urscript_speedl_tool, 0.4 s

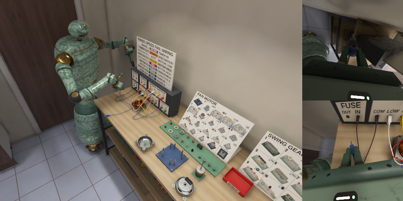R -228 831 1273, 35 77 53, 83 1 -56, 11. L -178 733 1661, 32 84 -43, 52 -54 -66, 24. Base. Camera 932, 2 60 80, 100 -4 0

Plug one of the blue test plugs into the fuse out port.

speedl(in_tool([0.086, -0.056, 0.133, -0.41, -0.01, 0.47]), a=5) # right
rq_move(255) # right
speedl(in_tool([0.000, 0.000, 0.000, 0.00, 0.00, 0.00]), a=5) # left
rq_move(223) # left
set_base([0.000, 0.000, 0.000])
